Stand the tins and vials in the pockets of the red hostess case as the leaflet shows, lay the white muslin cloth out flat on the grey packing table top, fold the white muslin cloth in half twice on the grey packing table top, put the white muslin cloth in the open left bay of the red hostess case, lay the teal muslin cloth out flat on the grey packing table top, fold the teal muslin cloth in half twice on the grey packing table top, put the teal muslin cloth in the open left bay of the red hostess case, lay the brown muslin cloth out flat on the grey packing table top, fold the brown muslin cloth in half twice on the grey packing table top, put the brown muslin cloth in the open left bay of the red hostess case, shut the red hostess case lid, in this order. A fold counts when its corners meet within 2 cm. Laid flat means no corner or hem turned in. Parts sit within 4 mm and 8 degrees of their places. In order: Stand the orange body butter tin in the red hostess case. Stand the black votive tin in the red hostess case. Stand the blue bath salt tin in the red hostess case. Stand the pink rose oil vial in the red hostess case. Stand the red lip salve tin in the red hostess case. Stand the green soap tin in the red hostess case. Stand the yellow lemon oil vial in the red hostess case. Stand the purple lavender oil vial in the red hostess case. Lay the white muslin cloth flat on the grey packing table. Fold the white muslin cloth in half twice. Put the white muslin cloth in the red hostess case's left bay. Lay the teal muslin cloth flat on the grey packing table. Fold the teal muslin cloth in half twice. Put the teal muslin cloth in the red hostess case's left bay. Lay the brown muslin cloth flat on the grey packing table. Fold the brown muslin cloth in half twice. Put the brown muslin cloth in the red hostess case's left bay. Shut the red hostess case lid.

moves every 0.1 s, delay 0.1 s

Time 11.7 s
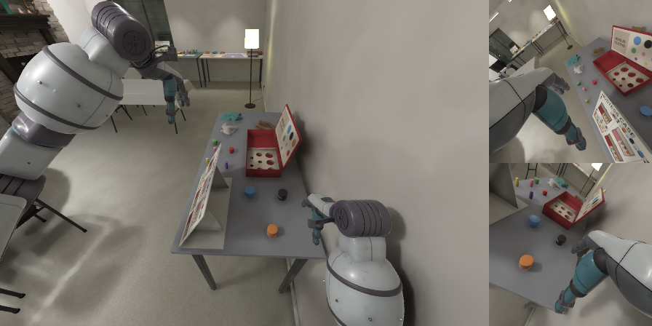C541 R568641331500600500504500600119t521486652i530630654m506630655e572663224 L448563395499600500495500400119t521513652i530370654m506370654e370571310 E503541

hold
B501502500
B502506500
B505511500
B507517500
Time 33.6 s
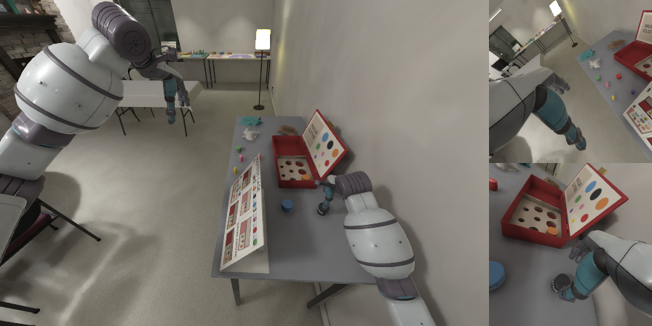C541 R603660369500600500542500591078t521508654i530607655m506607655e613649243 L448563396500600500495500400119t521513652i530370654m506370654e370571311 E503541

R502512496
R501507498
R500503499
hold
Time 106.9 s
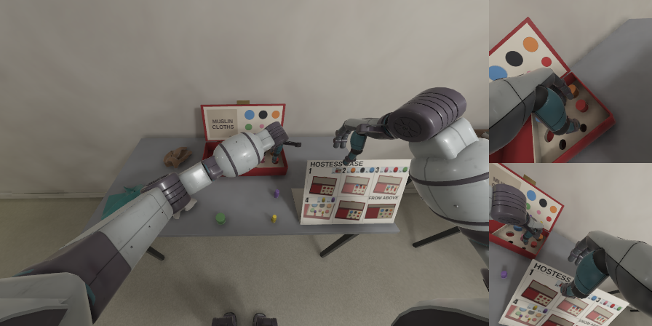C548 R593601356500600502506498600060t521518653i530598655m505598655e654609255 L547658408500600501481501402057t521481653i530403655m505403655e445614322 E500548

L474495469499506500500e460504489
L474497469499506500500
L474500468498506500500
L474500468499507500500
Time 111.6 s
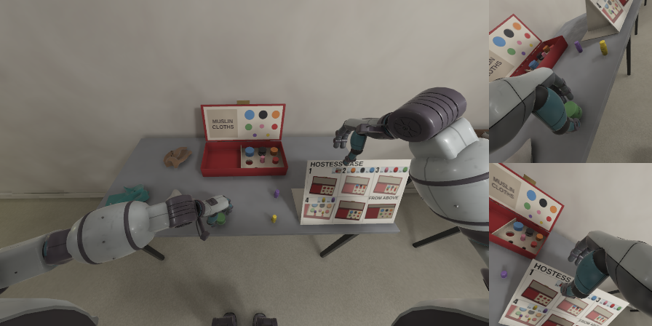C548 R593601356500600502506498600060t521518653i530598655m505598655e654609255 L481674328500600500436500423050t522477653i530406654m506406654e358605264 E500548

Lt499497500i500504500m500504500
Lt500497500i500503500m500504500
Lt500497500i500503500m500504500
Lt500496500i500503500m500504500
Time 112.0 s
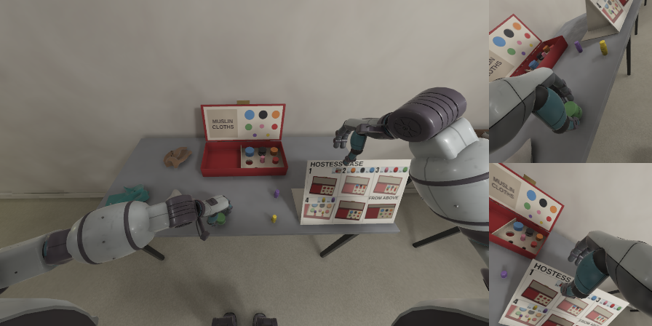C548 R593601356500600502506498600060t521518653i530598655m505598655e654609255 L481674328500600500436500423041t521473653i530412654m506412654e358605264 E500548

Li500503500m500504500
Lt500496500i500503500m500504500
Lt500499500i500499500m500499500
Lt500496499i500501500m501500500
Lt501493498i500503499m500501499
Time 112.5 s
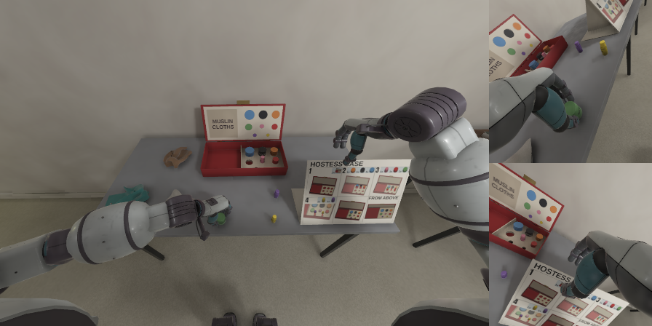C548 R593601356500600502506498600060t521518653i530598655m505598655e654609255 L481674328500600500436500423035t521471653i530415654m506416654e358605264 E500548

Lt501491498i500505499m500503499
Lt500493499
Lt500494499
Lt500496500i499503500
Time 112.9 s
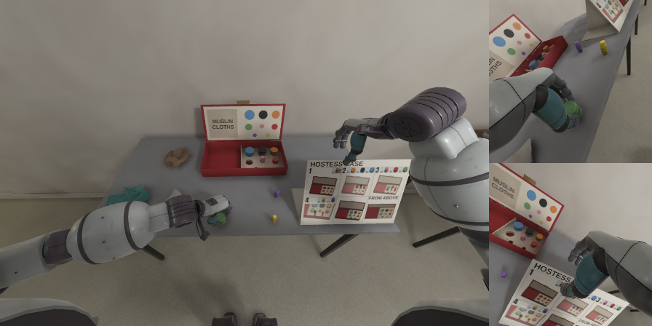C548 R593601356500600502506498600060t521518653i530598655m505598655e654609255 L481674328500600500436500423034t522469653i530415654m506415654e358605264 E500548

hold
Lt500495499
L500497500i500503499
L500492500
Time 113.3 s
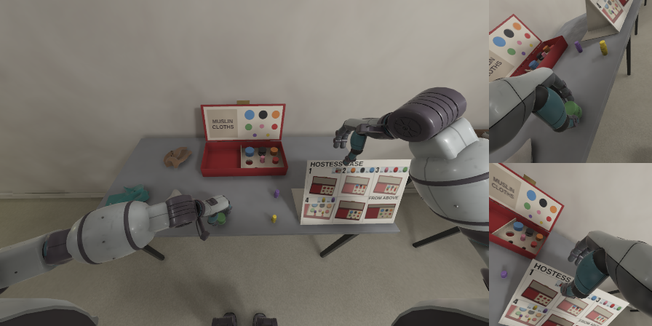C548 R593601356500600502506498600060t521518653i530598655m505598655e654609255 L481674328500600500436500423034t522469653i530415655m506415654e358605264 E500548

L500484500
L500476500
L502470504500501500500
L505468511500502500500e501488518
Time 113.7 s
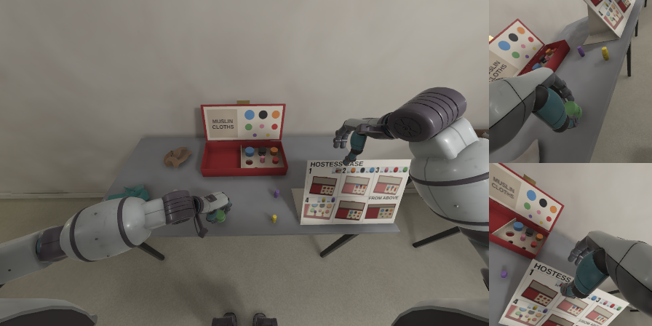C548 R593601356500600502506498600060t521518653i530598655m505598655e654609255 L481666328500600501436501423034t522469653i530415654m506415654e357602265 E500548

L509469520500504500500t500493499i500504500
L511476528499505500500i500505499
L513483532499505500500t500492498
L514488535500505500500t500491498i500506498m500504499
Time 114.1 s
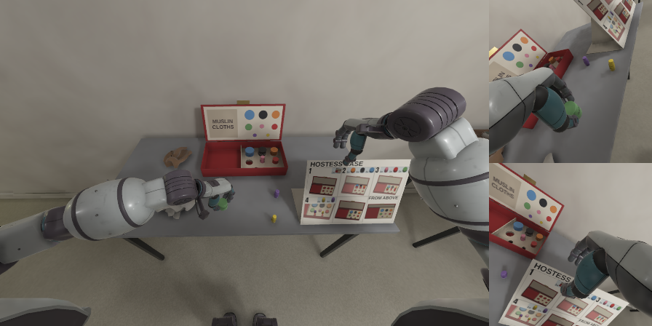C548 R593601356500600502506498600060t521518653i530598655m505598655e654609256 L484655336500600500432500427034t521469653i530415655m506415654e359599274 E500548

L514492536500504500500i500505499
L514495536500504500500
L514495536500503500500
L514496537500503500500
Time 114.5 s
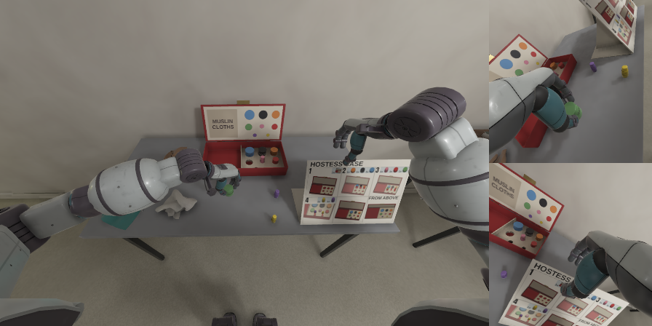C548 R593601356500600502506498600060t521518653i530598655m505598655e654608256 L491651353500600500427500432032t521469653i530416654m505416654e366600286 E500548

L514497537501503499500e519498525
L514497536501503499500
L514497536501503500500
L514499536500503500500
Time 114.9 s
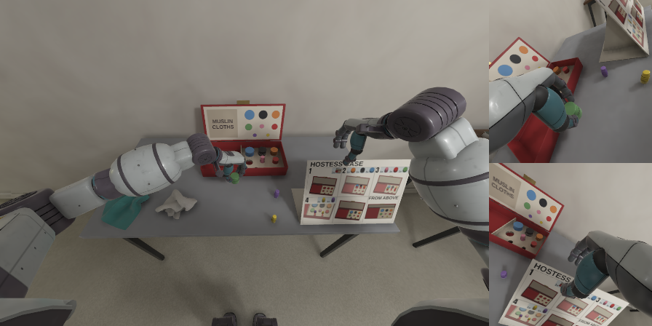C548 R593601356500600502506498600060t521518653i530598655m505598655e654608255 L496650367500600500424500435032t521469653i530416654m505416654e375599297 E500548

L514500536500503500500
L514500537501503500500
L514500537501504499500
L514501536501504499500
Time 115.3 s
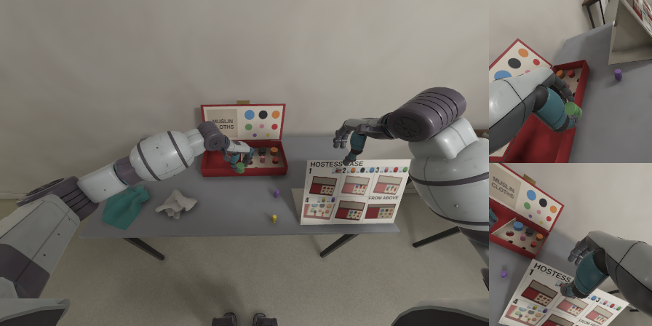C548 R593601356500600502506498600060t521518653i530598655m505598655e654608255 L503650385500600500420500439032t521469653i530416654m505416654e385599307 E500548

L514502536501503500500
L514502536501503500500e527495521
L514503536500503500500e527494520
L514504536501502500500e529496519
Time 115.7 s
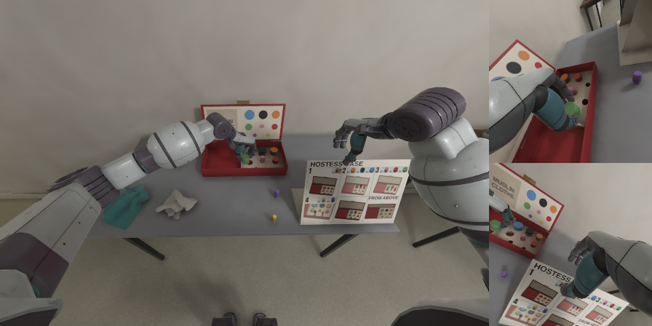C548 R593601356500600502506498600060t521518653i530598655m505598655e654608256 L509651398500600500418500443032t521469653i530416654m505416654e397598316 E500548

L513512532501501500500
L510521526
L506527517
L502528507
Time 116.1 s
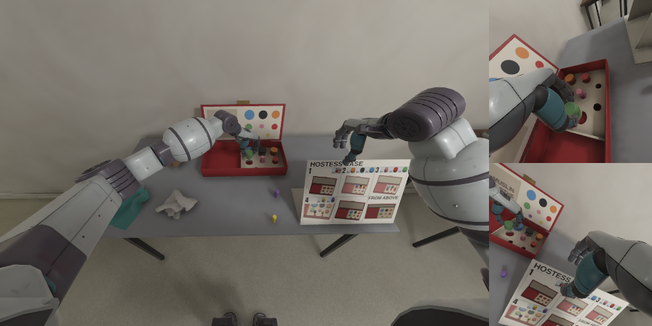C548 R593602356500600502506498600060t521518653i530598655m505598655e654609255 L514658413500600499416499445032t521469653i530416654m505416654e409598323 E500548

L500523502
L499517500
L500510499
hold
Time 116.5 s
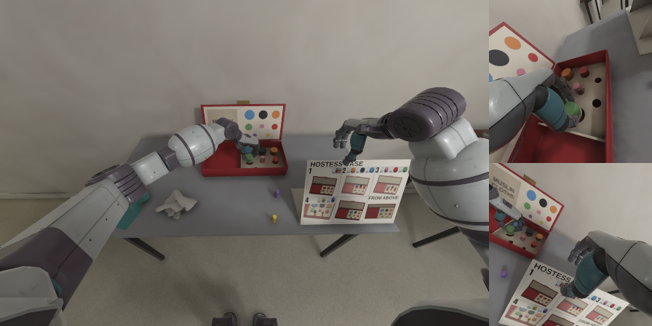C548 R593601356500600502506498600060t521518653i530598655m505598655e654609255 L515666415500600500416500445032t521469653i530416654m505416654e413602322 E500548

hold
L500500500
hold
L500501500
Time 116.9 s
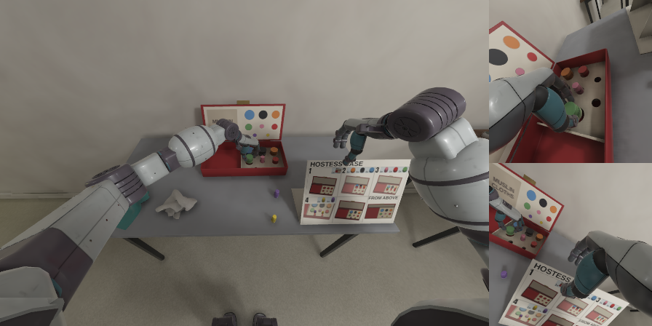C548 R593602356500600502506498600060t521518653i530598655m505598655e654609255 L515667414500600500416500445032t521469653i530416654m505416654e413603322 E500548

L500502500
L500504500
L500504500
L500504500
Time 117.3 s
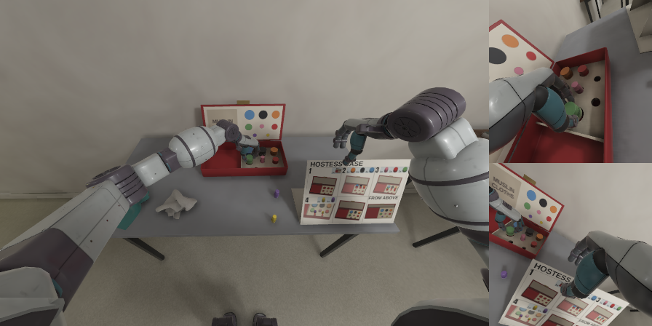C548 R593602356500600502506498600060t521518653i530598655m505598655e654609255 L515669414500600500416500445032t521469653i530416654m505416654e413603322 E500548

L500505500
L500504500
hold
L500500500
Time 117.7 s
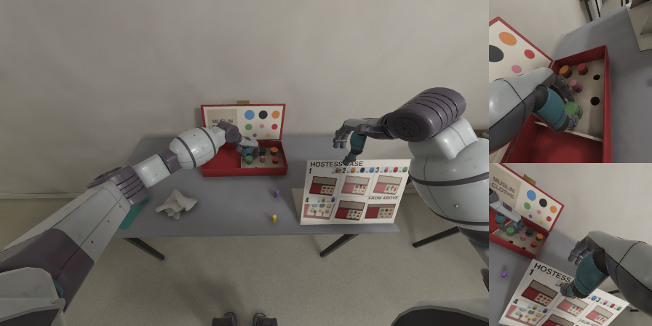C548 R593602356500600502506498600060t521518653i530598655m505598655e654609255 L515670414500600500416500445032t521469653i530416654m505416654e414604321 E500548

hold
hold
L500502500
L500504500
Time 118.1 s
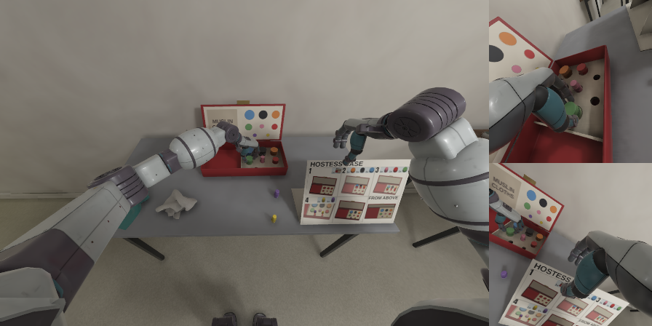C548 R593601356500600502506498600060t521518653i530598655m505598655e654609255 L515671415500600500416500445032t521469653i530416654m505416654e414604321 E500548

L500505500
L500504500
L500503500
hold
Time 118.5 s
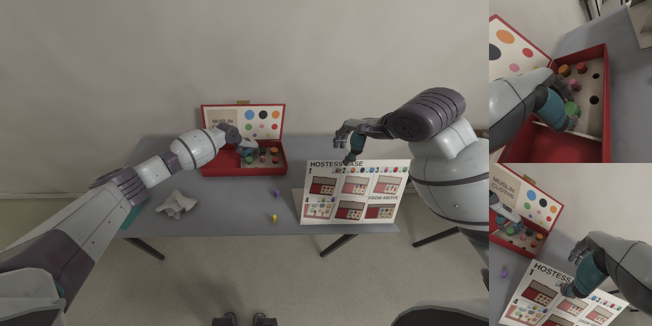C548 R593602356500600502506498600060t521518653i530598655m505598655e654609255 L515672414500600500416500445032t521469653i530416654m505416654e414605321 E500548

L500501500
hold
Lt501494499i499503499
L500501500t500498500i500501500m500501500
L500502500t500501500i500499500m500499500
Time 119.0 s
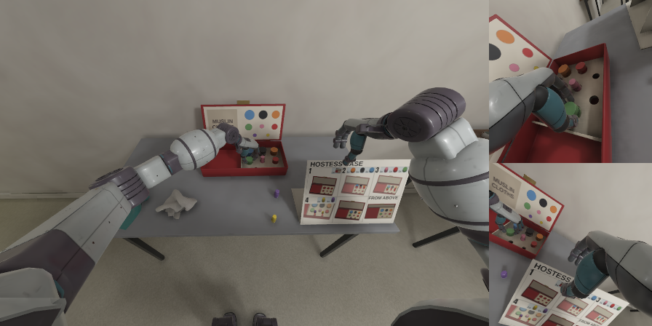C548 R593602356500600502506498600060t521518653i530598655m505598655e654609256 L515672414500600500416500445032t521469653i530416654m505416654e414605321 E500548

hold
Lt500501500i500499500m500499500
Li500499500m500499500
Lt500503500i500497500m500497500
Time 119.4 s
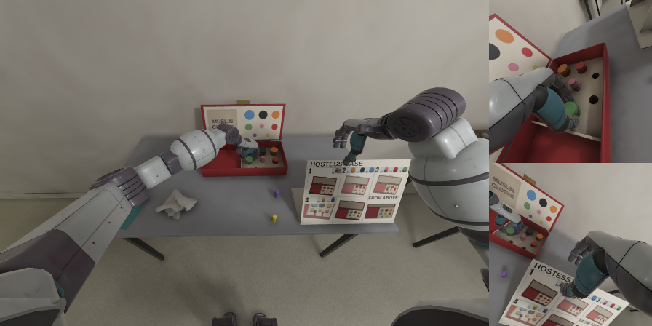C548 R593602356500600502506498600060t521518653i530598655m505598655e654609255 L515673414500600500416500445036t521471653i530415654m505414654e414605321 E500548

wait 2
Li500498500m500499500
hold
Lm501499500
hold
L500499500
L500492500
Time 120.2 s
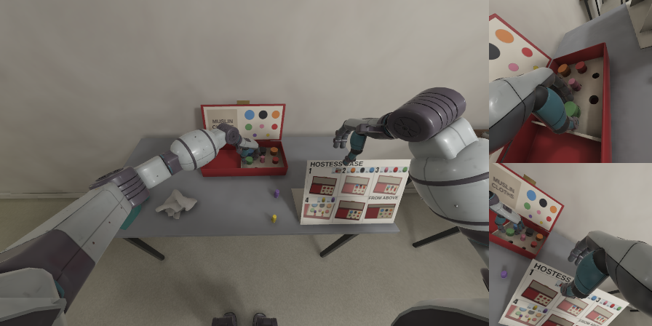C548 R593601356500600502506498600060t521518653i530598655m505598655e654609255 L515673414500600500416500445042t521473653i530411654m506411654e414605321 E500548

L500484500e495491504
L500480500
L500481500
L500482499
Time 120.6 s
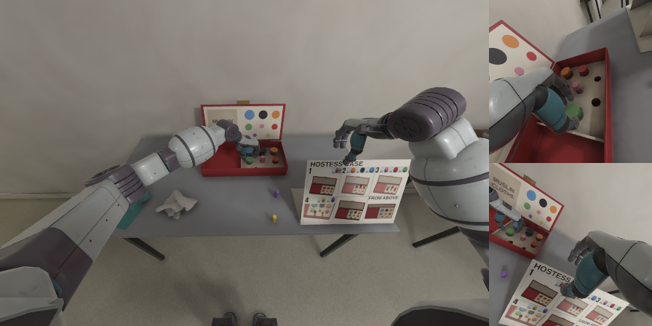C548 R593601356500600502506498600060t521518653i530598655m505598655e654609255 L515668414500600501416500445042t521473653i530411654m506410654e412602322 E500548

L500482500
L500488500
hold
hold
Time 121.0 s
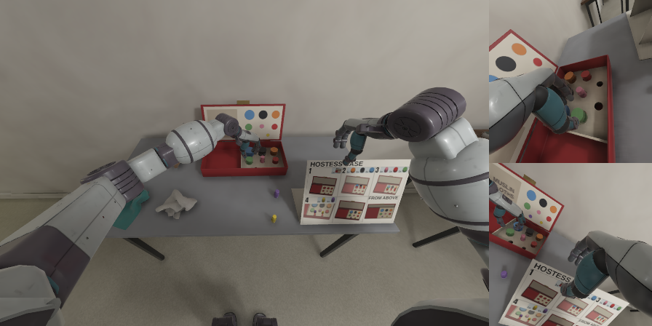C548 R593601356500600502506498600060t521518653i530598655m505598655e654609256 L515660414500600501416500445042t521473653i530411654m506410654e411600323 E500548

hold
L502497495t500501500i500499500m500499500
L504496488
L506493480500499500500
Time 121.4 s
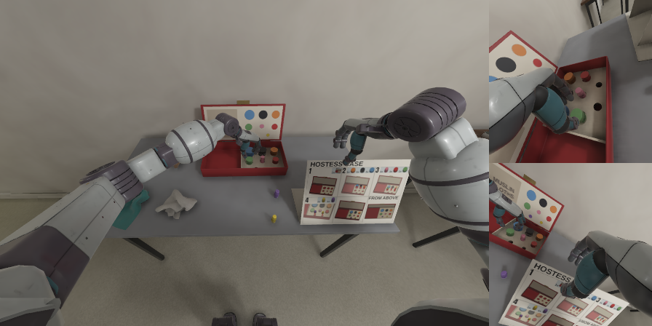C548 R593602356500600502506498600060t521518653i530598655m505598655e654609255 L515660413500600500416500445043t521474653i530410654m506410654e411600322 E500548

L508492473500498500500
L510492466500497500500
L511495462499497500500e487504491
L512497460499497500500
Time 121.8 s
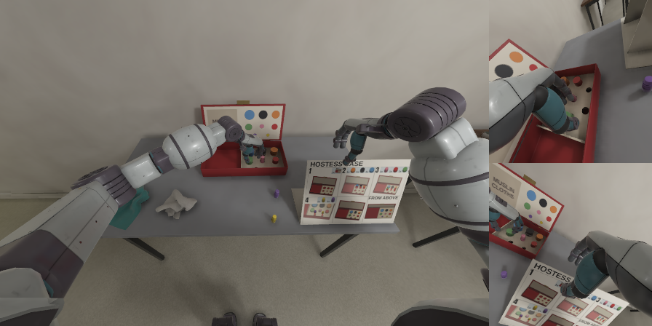C548 R593602356500600502506498600060t521518653i530598655m505598655e654609255 L519657400500600501418500442044t521474653i530410654m506409654e406601319 E500548

L512499460500497500500
L512501459500497500500
L513500460500498500500
L512500460499497500500
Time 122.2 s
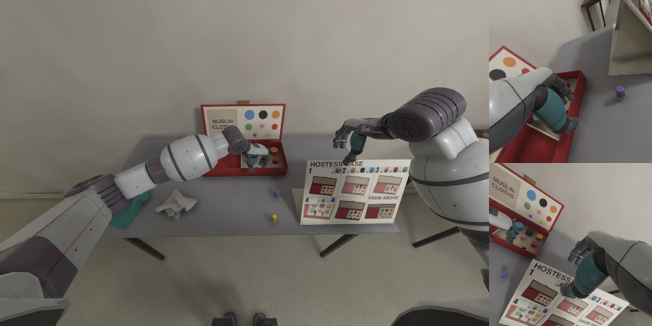C548 R593601356500600502506498600060t521518653i530598655m505598655e654609255 L524656383500600501421501438044t521474653i530410654m506409654e402605315 E500548

L512501460499497500500
L512501460499497501500e500510492
L512500460500497501500e502510493
L513501459500497500500e503512492
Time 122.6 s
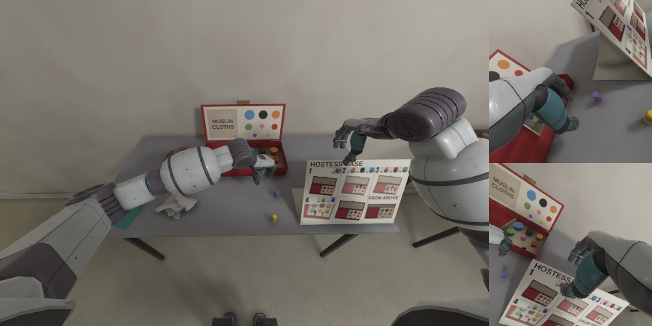C548 R593601356500600502506498600060t521518653i530598655m505598655e654609255 L529656366500600501424501435044t521474653i530410654m506409654e401610310 E500548

L513502459499497500500
L512500460
L512501460500498501500
L513506460500498501500
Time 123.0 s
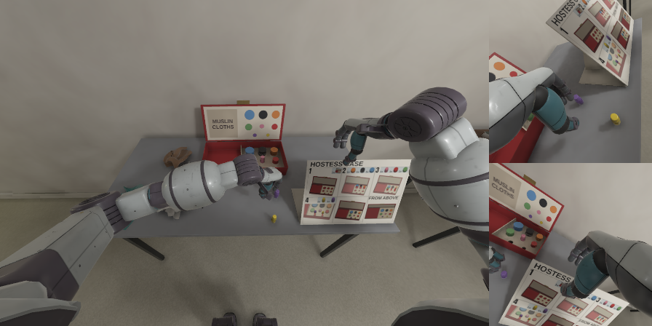C548 R593601356500600502506498600060t521518653i530598655m505598655e654609255 L534656350501600500427501432044t521474653i530410654m506409654e402616306 E500548

L512510461500498500500
L510511467500498500500
L508511474e507511492
L506509481
